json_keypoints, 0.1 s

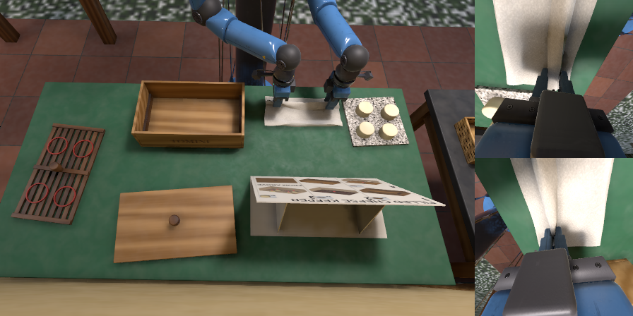R 313 80 21, 0 0 -100, 100 1 0, 9. L 311 275 21, 0 0 -100, -100 -1 0, 25. Base. Camera 894 -64 847, -39 0 -92, -2 100 1
{"right": {"points": [313.0, 80.0, 141.3, 299.0, 80.0, 21.3, 327.8, 80.3, 21.4]}, "left": {"points": [310.9, 275.7, 141.4, 288.6, 275.0, 21.4, 333.5, 275.3, 21.5]}, "base": [0.0, 0.0, 0.000]}

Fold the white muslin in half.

{"right": {"points": [313.5, 80.1, 141.1, 282.5, 80.0, 21.0, 345.2, 80.6, 21.2]}, "left": {"points": [311.0, 275.5, 141.8, 280.1, 274.8, 21.7, 342.2, 275.2, 21.8]}, "base": [-0.3, 0.0, 0.000]}
